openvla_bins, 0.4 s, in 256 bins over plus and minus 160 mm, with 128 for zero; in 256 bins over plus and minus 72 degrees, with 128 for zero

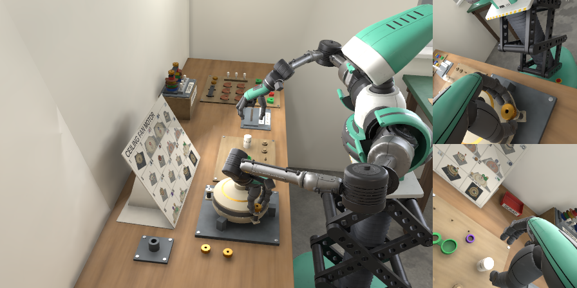R 139 -109 1677, -3 86 51, -100 -7 6, 56, tips 15 11 124, 24 82 125, 7 82 126, -10 40 66, -21 39 60. L 123 184 1281, -3 86 51, -66 37 -66, 35, tips 15 -22 124, 23 -72 125, 7 -71 125, -10 -40 66, -22 -39 60. Base. Camera 926, 3 -85 -52

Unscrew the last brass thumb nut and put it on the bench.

128 128 128 128 128 128 149 128 128 128 128 128 128 128 128 128 128 128 128 128 128 128 128 127 129 126 199 171 94 128 128 128 128 128 128 128 128 128 128 128 128 128 128 128 128 128 128
